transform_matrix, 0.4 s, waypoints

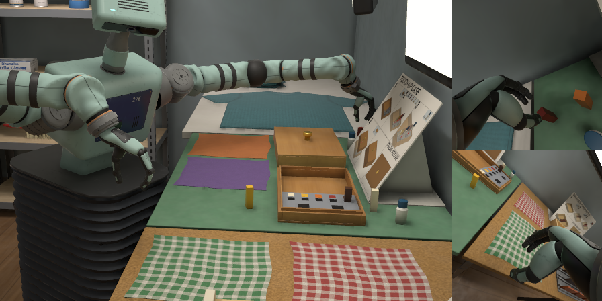R 485 -299 143, 0 0 -100, 96 30 0, 44, tips 13 11 104, 20 67 105, 5 68 105. L 560 705 90, 0 0 -100, -44 -90 0, 29, tips 13 -18 104, 20 -60 105, 5 -60 105. Base. Camera 1278 -1058 553, -56 77 -30, 80 59 1
right matrix: -0.296 0.955 0.001 0.485 0.955 0.296 -0.001 -0.299 -0.001 0.001 -1.000 0.143; gripper: 0.044; thumb: 0.013 0.011 0.104; index: 0.020 0.067 0.105; middle: 0.005 0.068 0.105
left matrix: 0.896 -0.445 0.003 0.560 -0.445 -0.896 0.002 0.705 0.002 -0.003 -1.000 0.090; gripper: 0.029; thumb: 0.013 -0.018 0.104; index: 0.020 -0.060 0.105; middle: 0.005 -0.060 0.105
base: 0.000 0.000 0.000

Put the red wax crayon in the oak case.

right matrix: -0.296 0.955 0.001 0.485 0.955 0.296 0.000 -0.299 0.000 0.001 -1.000 0.143
left matrix: 0.900 -0.437 0.002 0.558 -0.437 -0.900 0.001 0.705 0.001 -0.002 -1.000 0.046
